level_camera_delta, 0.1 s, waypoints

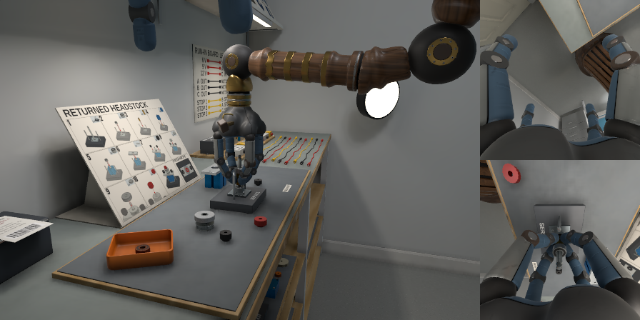R -2 237 829, 0 100 -1, -44 1 90, 12, tips 0 -16 179, 15 0 179, 0 16 178, -17 0 179. L -112 -47 249, 0 100 0, 15 0 99, 195, tips 0 110 179, 110 0 179, 0 -110 179, -110 0 179. Base. Camera 322, 0 23 97, 100 0 0

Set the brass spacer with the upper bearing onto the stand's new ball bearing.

R500506500501500501488t500507496i488500494m500489494r512500494 L500500500500500500500 B500500500
